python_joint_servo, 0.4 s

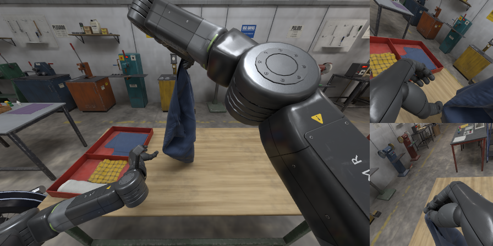R joints 125 -15 -94 32 58 -99 141, 634 -2 1450, 82 9 -57, 6 -100 -7, 0, tips 13 47 123, 22 51 126, 3 50 127, -13 47 122, -28 49 109. L joints 43 41 -62 132 -12 -95 149, 487 154 1092, 81 -42 -41, -46 -89 1, 47, tips 15 -16 124, 21 -78 125, 4 -77 125, -12 -78 122, -28 -80 109. Torso joints 383. Base. Camera 83 2 1497, 84 -1 -54, -1 -100 0
right.servo_j([2.174, -0.255, -1.643, 0.552, 1.017, -1.727, 2.468])
right.gripper.move(0.000)
right.move_thumb(0.013, 0.047, 0.123)
right.move_index(0.022, 0.051, 0.126)
right.move_middle(0.003, 0.050, 0.127)
right.move_ring(-0.013, 0.047, 0.122)
right.move_little(-0.028, 0.049, 0.109)
left.servo_j([0.750, 0.717, -1.085, 2.301, -0.208, -1.661, 2.607])
left.gripper.move(0.047)
left.move_thumb(0.015, -0.016, 0.124)
left.move_index(0.021, -0.078, 0.125)
left.move_middle(0.004, -0.077, 0.125)
left.move_ring(-0.012, -0.078, 0.122)
left.move_little(-0.028, -0.080, 0.109)
torso.move(0.383)
base.move(0.000, 0.000, 0.000)

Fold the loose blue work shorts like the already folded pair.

right.servo_j([2.181, -0.256, -1.642, 0.549, 1.011, -1.725, 2.476])
right.move_thumb(0.021, 0.084, 0.100)
right.move_index(0.018, 0.025, 0.113)
right.move_middle(0.005, 0.035, 0.118)
right.move_ring(-0.013, 0.048, 0.122)
left.servo_j([0.759, 0.717, -1.076, 2.310, -0.195, -1.672, 2.597])
left.move_index(0.021, -0.077, 0.125)
left.move_ring(-0.012, -0.079, 0.122)
left.move_little(-0.028, -0.081, 0.109)
